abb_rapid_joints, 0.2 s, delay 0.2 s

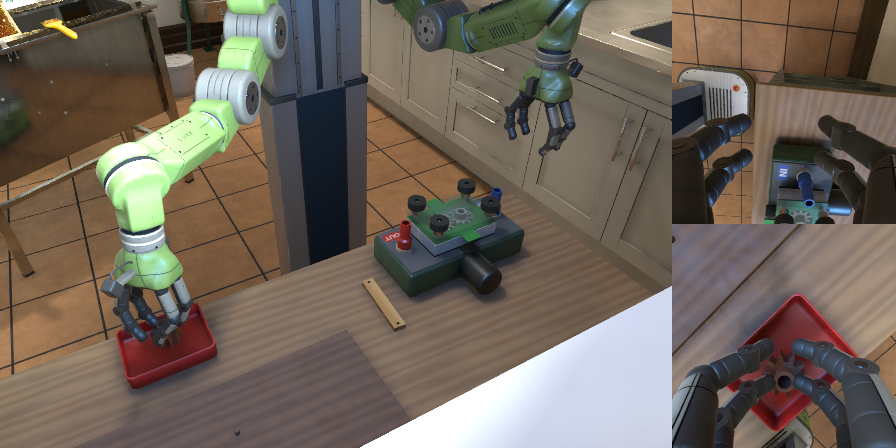R joints 41 -1 57 45 145 107 -124, 466 -540 928, 15 -14 -98, -66 -75 1, 14, tips 19 -15 146, 18 15 147, -18 15 147, -18 -15 147. L joints 6 -34 89 62 67 -157 -114, 433 234 1031, 0 0 -100, 100 8 0, 59, tips 19 38 147, 18 -37 146, -18 -38 147, -18 38 146. Torso joints 802. Base. Camera 1087 -517 1548, -71 34 -61, 45 89 -3
T_ROB_R: MoveAbsJ [41.4,-1.2,56.7,45.0,145.5,107.1,-124.4], vmax, fine, tool0;
T_ROB_R: g_MoveTo 13.8;
T_ROB_R: Set_thumb [18.9,-15.1,146.2];
T_ROB_R: Set_index [18.4,14.8,146.5];
T_ROB_R: Set_middle [-18.4,15.1,146.6];
T_ROB_R: Set_ring [-18.4,-15.1,146.6];
T_ROB_L: MoveAbsJ [6.1,-34.4,88.6,62.0,67.4,-156.6,-113.9], vmax, fine, tool0;
T_ROB_L: g_MoveTo 59.3;
T_ROB_L: Set_thumb [18.6,37.9,146.9];
T_ROB_L: Set_index [18.4,-37.3,146.3];
T_ROB_L: Set_middle [-18.4,-37.9,146.6];
T_ROB_L: Set_ring [-18.4,38.0,146.2];
Set_torso [802.1];
Set_base [0.0,0.0,0.0];

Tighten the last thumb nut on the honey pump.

T_ROB_R: MoveAbsJ [41.5,-0.5,53.7,44.7,147.4,103.5,-122.7], vmax, fine, tool0;
T_ROB_R: g_MoveTo 14.2;
T_ROB_R: Set_thumb [18.9,-15.2,146.3];
T_ROB_R: Set_index [18.4,15.1,146.6];
T_ROB_R: Set_middle [-18.4,-0.7,140.4];
T_ROB_R: Set_ring [-18.4,0.4,140.0];
T_ROB_L: MoveAbsJ [6.1,-34.4,88.6,62.1,67.4,-156.5,-113.9], vmax, fine, tool0;
T_ROB_L: g_MoveTo 59.7;
T_ROB_L: Set_thumb [18.6,37.8,146.9];
T_ROB_L: Set_index [18.4,-37.6,146.3];
T_ROB_L: Set_middle [-18.4,-38.4,146.6];
T_ROB_L: Set_ring [-18.4,38.3,146.2];
Set_base [0.1,0.1,0.0];
